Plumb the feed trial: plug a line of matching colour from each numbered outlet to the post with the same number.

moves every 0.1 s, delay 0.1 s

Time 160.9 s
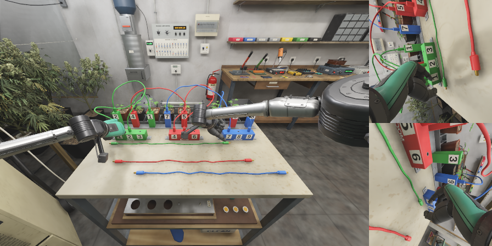C535 R544600359571569487498520598012t515528625i515566625m506543574r490541566l479539560e575527295 L416598357440570539434484426012t515473624i515434625m507456574r490460566l478461560e380542255 E500528

R500517499 L504510501498478501500
R500514499 L503510501498479502500
R500508499 L502509501499481502500
R500504499 L501511500499485501500
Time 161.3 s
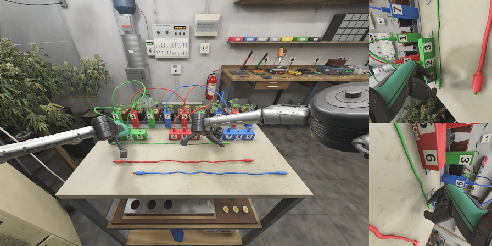C535 R544607358571569487498520598012t515528625i515566625m506543574r490541566l479539560e573530295 L417603357431570518459481411012t515472624i515434625m507456574r490460566l478461560e386545264 E500528

L501512500499491500500
Ri500501501 L501513500
L501511500
hold
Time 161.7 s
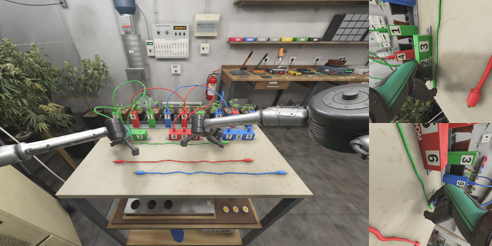C535 R544608358571569487498520598011t515528625i515565625m507543574r490541566l479539560e573531296 L418608356428570506472480406012t515472624i515434625m507456574r490460566l478461560e390548269 E500528

hold
hold
R501501495 L500501495
R501501490 L500501490e496496496
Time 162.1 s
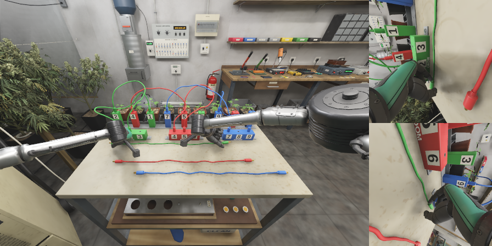C535 R544608358571569487498520598011t515528625i515565626m507543574r490541566l479539560e573531296 L418609356428569507472480406012t515472624i515435625m507456574r490460566l478461560e390548269 E500528

R501501487i500501500 L500501487
R501501487 L500501488
R501501491i500499499 L499501492
L499500496
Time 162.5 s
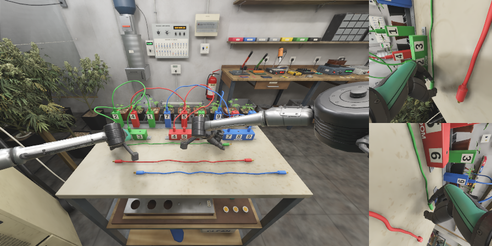C535 R544608354571569488498519598013t515528625i515568626m507544574r490541566l479539560e575530295 L418609352428569507472480406012t515472624i515434625m507456574r490460566l478461560e388547267 E500528

R500496499 L500493499
R500490500i501499500 L500485500500499500500
R501485500 L498481502501498500500
R503483501 L496482503503496500500
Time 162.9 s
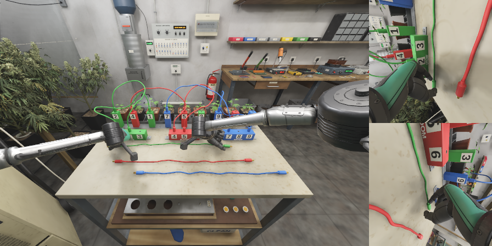C535 R544606353571569487498520598012t515528625i515566625m507544574r490541566l479539560e576529295 L418606351428570506472480406012t515472624i515434625m507456574r490460566l478461560e387546266 E500528

R504485502503500500500i499500500 L495487504505492500500
R506489504507500500500i499500500 L495492505507488499500
R508493505509500500500 L494495507509486499500
R510495507510500500500 L493496507509486499500
